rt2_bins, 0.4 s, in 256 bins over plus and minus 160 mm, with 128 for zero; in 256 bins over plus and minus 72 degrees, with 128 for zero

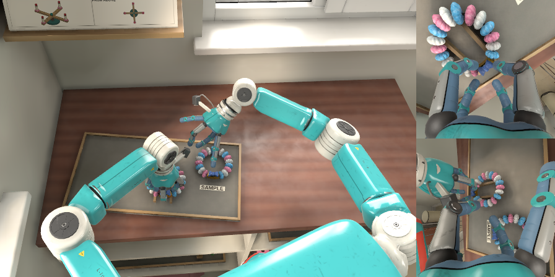R 549 -22 149, -7 73 -68, 7 -68 -73, 25, tips 0 -21 123, 92 0 112, 0 18 124, -91 0 113. L 486 105 72, 0 0 -100, -42 -91 0, 36, tips 0 25 123, 24 0 123, 0 -24 123, -25 0 123. Base. Camera -18 250 1080, 50 -28 -82, -43 -90 4

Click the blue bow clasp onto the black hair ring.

0 129 110 154 128 128 128 168 128 128 128 128 128 128 128 129 128 129 128 129 128 128 133 128 128 128 182 128 128 128 128 128 128 128 128 128 128 128 128 128 128 128
